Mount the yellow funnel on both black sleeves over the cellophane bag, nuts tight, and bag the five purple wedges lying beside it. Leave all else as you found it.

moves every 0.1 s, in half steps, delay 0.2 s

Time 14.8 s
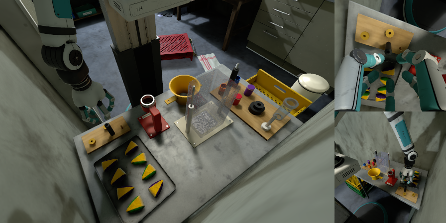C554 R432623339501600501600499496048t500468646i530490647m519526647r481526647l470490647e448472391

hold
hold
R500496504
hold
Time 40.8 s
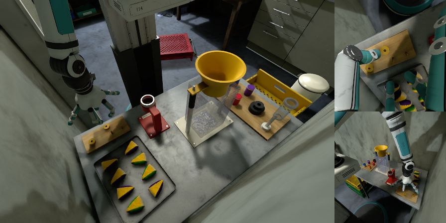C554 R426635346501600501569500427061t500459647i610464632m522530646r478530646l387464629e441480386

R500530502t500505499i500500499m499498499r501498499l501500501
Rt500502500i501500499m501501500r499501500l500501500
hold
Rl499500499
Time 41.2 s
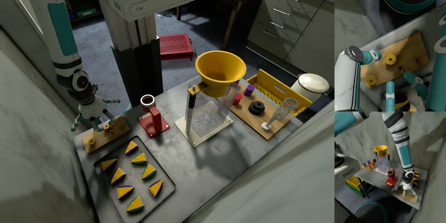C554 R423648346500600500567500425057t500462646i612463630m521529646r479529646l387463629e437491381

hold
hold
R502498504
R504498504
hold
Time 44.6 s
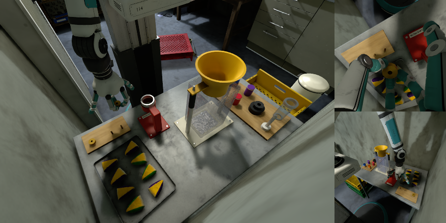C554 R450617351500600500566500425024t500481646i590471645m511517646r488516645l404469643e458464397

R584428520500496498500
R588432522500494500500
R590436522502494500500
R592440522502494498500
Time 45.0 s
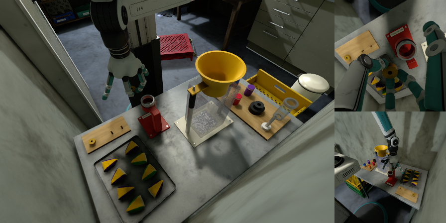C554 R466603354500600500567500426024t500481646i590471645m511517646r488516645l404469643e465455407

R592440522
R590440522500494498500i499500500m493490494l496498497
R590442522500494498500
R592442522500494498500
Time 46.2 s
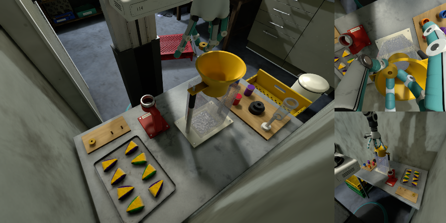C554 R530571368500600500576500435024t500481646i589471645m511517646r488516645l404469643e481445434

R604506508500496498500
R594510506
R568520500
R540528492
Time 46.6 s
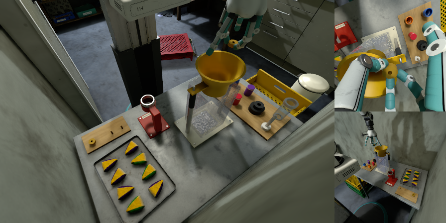C554 R553572370499600500577500437024t500481646i589471645m511517646r488516645l404469643e492449429

R510534484
R490534480t499506497m495493496r505497497
R486520488t499506497
Rt499506497
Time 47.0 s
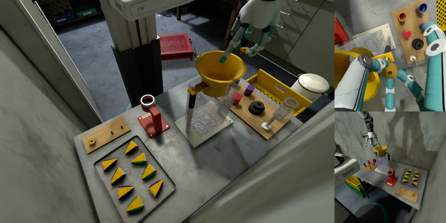C554 R561579368500600500577500437024t500481646i589471645m511517646r488516645l404469643e500454424

R496498502t499507497
hold
hold
hold
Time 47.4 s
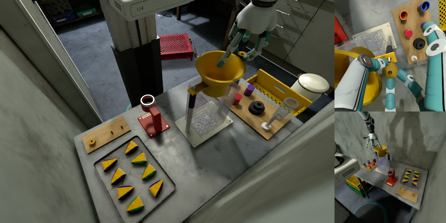C554 R560580367500600500577500437024t500480646i589471645m511517646r488516645l404469643e501455423

R494498498
R492498498
hold
hold
hold
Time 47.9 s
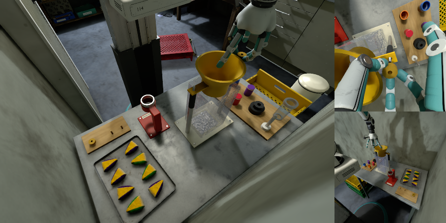C554 R559581367500600500577500437024t500480646i589471645m511517646r488516645l404469643e501455422

R498498500
R498502500
R498506500
R498506500t499507496r504497498
R498506500
R498506500
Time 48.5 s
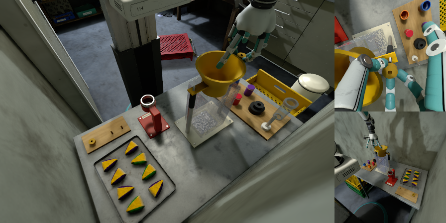C554 R560581367500600500577500437024t500480646i589471645m511517646r488516645l404469643e501456422

R496506500
R496508500
R496510500
R498510500
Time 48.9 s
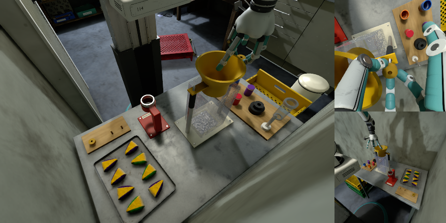C554 R560583366500600500577500437024t500480646i589471645m511517646r488517645l404469643e502456421

R498508502
R496508502
R496510502
R496512500t499507497m494491495r504495498
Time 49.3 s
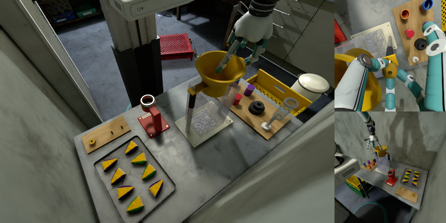C554 R560586366500600500577500437024t500480646i589471645m511517646r488517645l404469643e503457420

R496496500t499508497m493490494r506494497
Rt499508497r506493496
R496498502t499509496
Rt499510495
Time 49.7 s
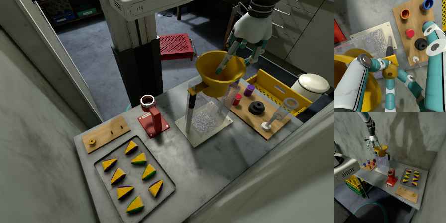C554 R560586366500600500577500437024t500480646i589471645m511516646r488516646l404469643e503457420

Rt499510495
hold
Rt499506497i499500500m495493496r505497498
R498496500t499506497
R496494502498500500500t499507497
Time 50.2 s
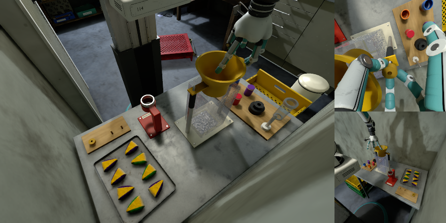C554 R560586366500600500577500437024t500480646i589471645m511516646r488516645l404469643e503457420

R496494504492500500500t499507497i501500500
R496496504488500500500
R496496504
R498496502496500500500
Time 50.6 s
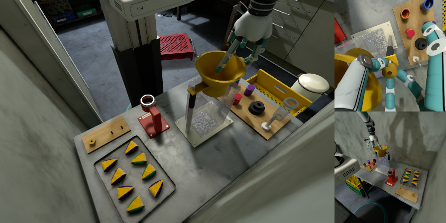C554 R560585366500600498577498437024t500480646i588471645m511516646r488516646l404469643e503456421

hold
hold
Rt499507496r505496497
R496502500t499507496
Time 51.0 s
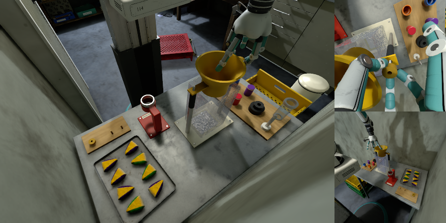C554 R560585367500600493577496437024t500480646i589471645m511516646r488516646l404469643e502456423

R496504500t499507496
R496506500t499507497
R498508500
R496510500
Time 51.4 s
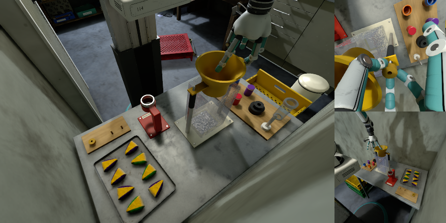C554 R560586367500600494577496437024t500480646i589471645m511516646r488516646l404469643e503456422

R496508500t499507496
R496506500t499507496m495494496
R496506500t499507496
R498506500t499507497
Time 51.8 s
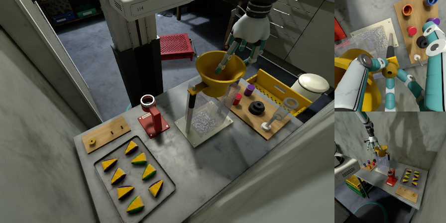C554 R560588367500600494577496437024t500480646i589471645m512516646r488516646l404469643e504457421

Rt499508497m494493496r505496497
R496502500t499509496m494493496r505495497
Rt499511495m493492495r506494496
Rt499511494m492491494
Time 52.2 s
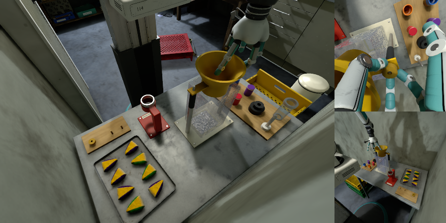C554 R560589367500600493577496437023t500480646i589471645m512516645r489516645l404469643e504457421

Rt499511495
Rt499508496m495494496r504496497l498499498
Rt500502499m498498499r501499499l499500500
R496504500t500499500m500501500r500501500
Rm500501500r500501500l499500499
Rt500499500m500501500r499501500
Rm500501500r499501500
R498492502t500496500i503499499m502503500r497503500l497499498
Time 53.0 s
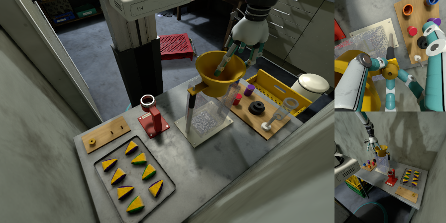C554 R560590367500600494577496437027t500478646i589471645m513517646r488517645l404469643e504458421

R500470502t500492500i511497494m505507500r495506501l492497495
R502446504t500490500i513496492m507509500r493509501l489496492
R504432506t500489500i513496492m507510500r493510501l490497492
R500432508i512496491m505507501l492498493
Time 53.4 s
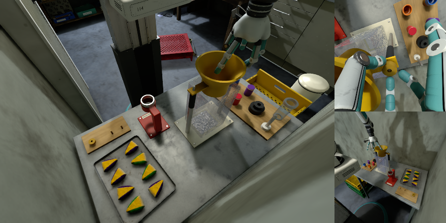C554 R560586367500600493577496437038t500472646i596469642m516522646r485521646l399467639e503457422

R482446502502506498500i510497492l493498494
R458462492502512498500i504499496
R428476482502516496500i504499497r499501500
R408486478502520496500i504499496
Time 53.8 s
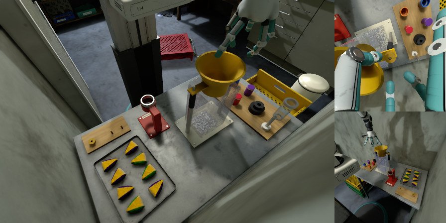C554 R558574367501600494575496434057t500463646i608465633m521530647r479529646l389464631e498452427

R396492476502524496500
R394498474502524496500i503499497
R394502472500524496500
R394504472500524496500
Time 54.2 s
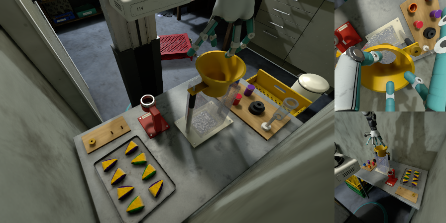C554 R536571362503600495562494422058t500463646i612464630m522530647r478530646l387464629e485447430

R394508474502524498500
R394514476502524498500
R396524474502522498500
R400532474502522500500
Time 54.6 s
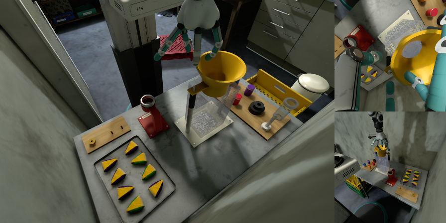C554 R514573356506600496547494412058t500463646i613464629m522530647r478530646l387464629e478446430

R404540476502520502500
R406546476502520502500
R406550476504520502500
R408550474502520502500
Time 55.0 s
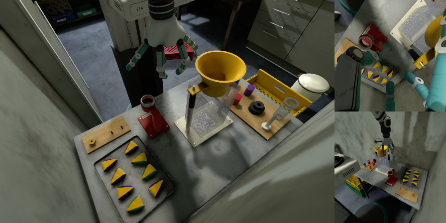C554 R495581351505600497535495406058t500463646i613464629m522530647r478530646l387464629e475447425

R408550474502520502500
R410550476502520502500
R410552476502520502500
R410552476502520502500
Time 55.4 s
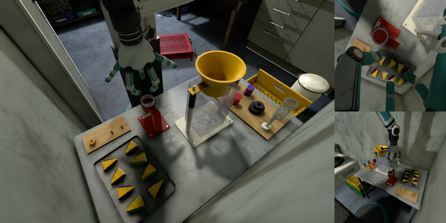C554 R475592345505600499520498402058t500463646i613464629m522530647r478530646l387464629e470452414

R410552476502520500500
R410552476500520502500
R410552478500518502500
R412552478500518502500
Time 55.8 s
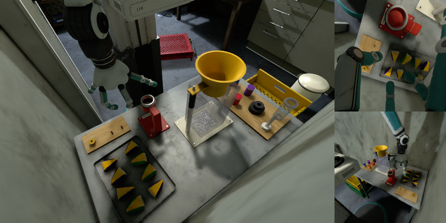C554 R456604339505600500505500400058t500463646i613464629m522530647r478530646l387464629e462459402

R412554478500516502500
R414556480500514504500
R414560482500514504500
R416562482500514504500
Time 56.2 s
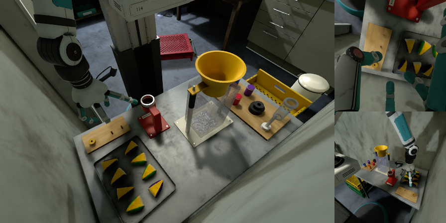C554 R436616334504600501492501400058t500463646i613464629m522530647r478530646l387464629e451469393

R420564482500512504500
R426566484498510504500
R440570488498508504500
R456572492498506504500
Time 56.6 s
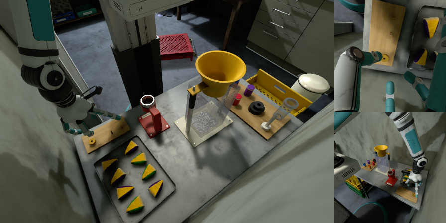C554 R416632329501600501482501402058t500463646i613464629m522530647r478530646l387464629e438486383

R478566496
R494552500
R502528504
R502506504
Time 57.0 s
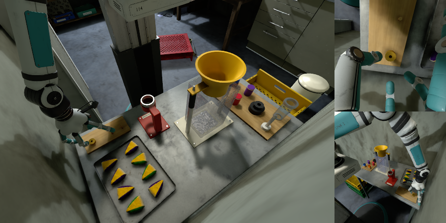C554 R410645327500600500479501402058t500463646i613464629m522530647r478530646l387464629e434497380

hold
hold
R500498502
hold
R502498504
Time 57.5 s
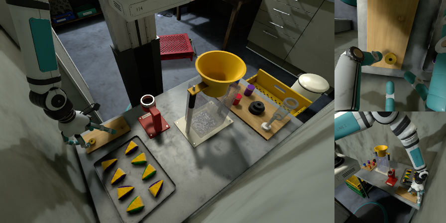C554 R410648327500600500479500402058t500463646i613464629m522530647r478530646l387464629e433500379

R504498504
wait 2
R500500502m500499500
R502520502t500503500m498496500r502497500
R502540504t500507500m496494500r504494500
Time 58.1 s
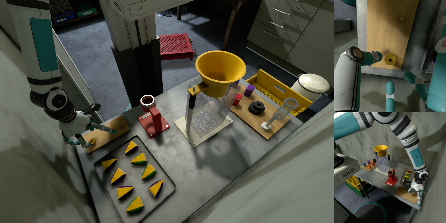C554 R411648328500600500479500402058t500463646i613464629m522530647r478530646l387464629e433500379

R502552504t500509500m494492500r506492500
R500548502t500510500m493491500r507491500
R502530502t500511500m493490500r507491500
Rt500507500m496495499r503496500
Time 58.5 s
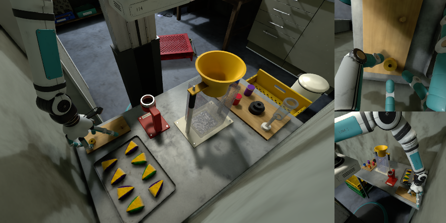C554 R411655328500600500479500402046t500469646i613464629m518525647r482525647l387464629e433506377

Rt500504500m497496499r503496500
Rr501498499
Rt500505497i497501503m496495497r504495497l501500501
Rt500510494i494502505m494492495r506492495l505501504
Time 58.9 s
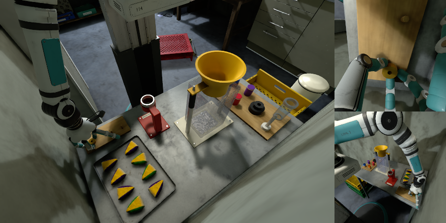C554 R411660328500600500479500402027t500479647i613464629m512517647r487518647l387464629e432509376

Rt500512493i494502505m493491494r506491495l507502506
Ri494502505
Rt500510495i494502505r506492495l506502505
Ri494502505m494491495r507492495l506502505
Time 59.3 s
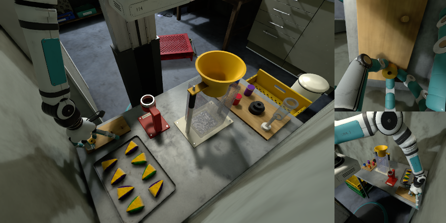C554 R411660328500600500479500402023t500481645i608465633m511516646r488516646l392465633e432509376

R500494504i494502504l506502505
R500472504i493502504
R502448502i493502504l502501501
R514426502i493502504
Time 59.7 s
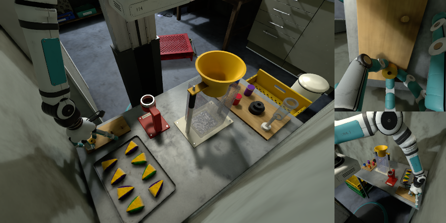C554 R411659328500600500479500402023t500480645i600468639m511515646r488516646l399467639e432507376

R532416504500498498500i493502504l501501501
R552412504502496498500l504501502
R566416504502496498500
R572418504502496498500i498501501l501500501
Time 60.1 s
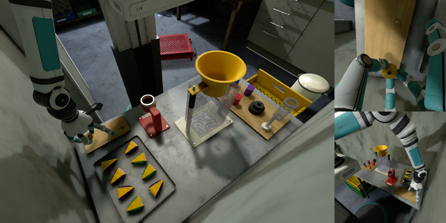C554 R416643328500600500480500402023t500480645i592470644m511515646r488516646l401468640e438492380

R574420506502494498500l503501501
R576422506500494498500l502501501
R578424508500494498500l498499498
R578424508502492498500
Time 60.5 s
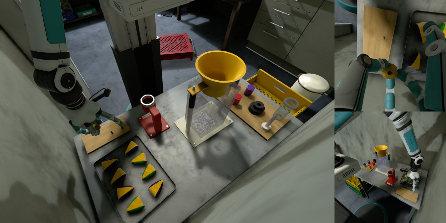C554 R429628328501600501483501401023t500480645i590471645m511515646r488516646l403468642e446481384

R580426508502490498500
R582430510500488498500
R584432512500486498500
R584432512500484498500
